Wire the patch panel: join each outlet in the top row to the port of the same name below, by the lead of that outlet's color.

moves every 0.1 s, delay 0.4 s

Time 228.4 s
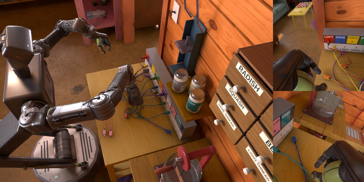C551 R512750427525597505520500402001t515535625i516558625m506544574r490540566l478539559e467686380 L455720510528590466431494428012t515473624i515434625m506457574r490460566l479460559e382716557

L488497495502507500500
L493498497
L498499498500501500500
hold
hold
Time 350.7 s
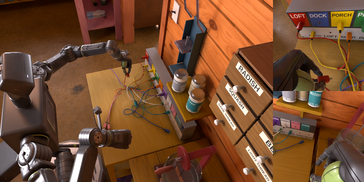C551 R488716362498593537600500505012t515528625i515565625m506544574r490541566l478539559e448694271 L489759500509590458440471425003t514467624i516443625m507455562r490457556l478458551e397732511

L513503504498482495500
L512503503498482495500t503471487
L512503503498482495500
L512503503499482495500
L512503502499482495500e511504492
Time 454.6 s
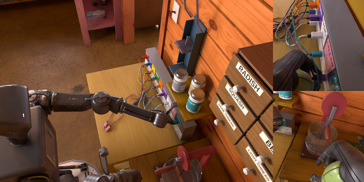C551 R498716322498593537600500505012t515528625i515565625m506544574r490541566l478539559e458693231 L554765413564577502543467416000t507460622i515438626m507455563r490457556l478458551e461715405

L500499501500500500500t508500499i501509496m500502507r500502506l501501503
Lt508511502i500497499m500502509r500504507l501502507
L500498499t509512502i500495499m500501505r500502507l500501505
L499497499t508511502m499500504
L499496499t507511501i499496500m499500504r500500502l500500502
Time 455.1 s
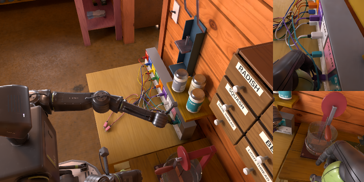C551 R499716322498593537600500505012t515528625i515565625m506544574r490541566l478539559e458693231 L553765413564577502542466416000t507460622i515438626m507455563r490457556l478458551e461714409

Lt506510501m499499505r500499502
Lt506509501
Ll500500501
Lt503501500i500502499m501500500
L500497497t503500500i501504499m500500499r500500499
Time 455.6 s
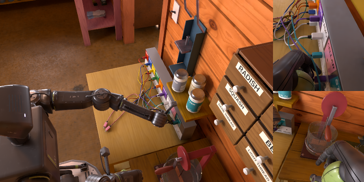C551 R499716322498593537600500505012t515528625i515565625m506544574r490541566l478539559e458693231 L553765414564577502542466416009t514469624i515434625m506457574r490460565l478460557e461714411

L498496496t502501500i501502499l501501500
L495496496t501506501i500499501m500500499
L492495495t500508501i499497501
L488494494t499508501
L485493493t498507501r500500501
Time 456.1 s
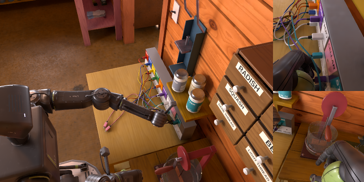C551 R499716322498593537600500505012t515528625i515565625m506544574r490541566l478539559e458693231 L553765414565576501542466416010t515469623i515433625m506456576r490459566l478460559e460714412

L482491492t498507501m500501499
L479488492i500499500
L478488492
L481490494t500501500e496502512
L486493496t501498499
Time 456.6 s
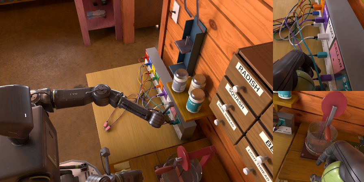C551 R499716322498593537600500505012t515528625i515565625m506544574r490541566l478539559e458693231 L549763411564577502543466416015t516474624i515431625m506456575r490460566l479461559e460713418

L493496499t501497499
Li499499500
Lt500499500
hold
Lm499500499
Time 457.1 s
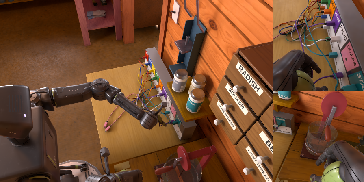C551 R499716322498593537600500505012t515528625i515565625m506544574r490541566l478539559e458693231 L539758408564577502543466416020t514478625i515431625m506457574r490460566l479461559e457712426

hold
L498499501
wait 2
L498498500499500501500t500504500i500495500
L497498500498501502500t500516500i500481499
L497497500498502504500t500519500i501474499m501500500
L496497501498502505500i501479498
